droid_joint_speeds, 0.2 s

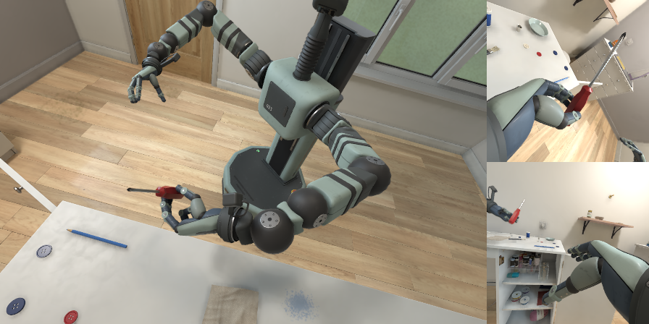R joints 144 60 27 105 -13 -19 -30, 550 -181 852, 11 79 -60, 88 20 43, 81, tips 13 -10 103, 18 89 104, 3 90 105, -11 90 102. L joints 122 48 64 62 23 -49 28, 651 229 938, 5 -100 -8, -83 -9 55, 17, tips 12 -24 104, 20 -54 105, 5 -54 105, -8 -36 47. Torso joints 431. Camera 716 444 1333, -46 -43 -78, -80 57 17

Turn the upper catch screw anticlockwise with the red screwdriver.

[0.00, 0.00, 0.00, 0.00, 0.00, 0.00, 0.00, 0.00, 0.000, 0.000, 0.000, 0.000, 0.000, 0.000, 0.000, 0.000, 0.000, 0.000, 0.000, 0.000, 0.00, -0.10, 0.12, 0.04, 0.31, 0.23, 0.62, 0.98, 0.000, 0.000, 0.000, 0.000, 0.000, 0.000, 0.000, 0.000, 0.000, 0.000, 0.000, 0.000, 0.000]
